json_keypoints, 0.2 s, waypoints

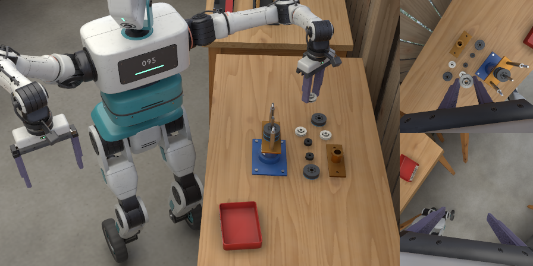R 472 -407 1193, 0 0 -100, 0 -100 0, 128. L 399 469 1042, 0 0 -100, 23 -97 0, 40. Camera 1532 -491 2301, -64 31 -70, 45 89 -2
{"right": {"points": [472.0, -407.3, 1313.2, 472.1, -333.1, 1193.3, 472.0, -481.1, 1193.1]}, "left": {"points": [399.3, 469.6, 1162.4, 406.1, 439.9, 1042.5, 392.1, 498.2, 1042.2]}}

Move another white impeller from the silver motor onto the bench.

{"right": {"points": [472.1, -407.0, 1313.2, 472.3, -333.0, 1193.2, 471.9, -481.0, 1193.2]}, "left": {"points": [396.6, 514.9, 1135.4, 403.5, 488.2, 1015.3, 390.5, 542.4, 1015.4]}}
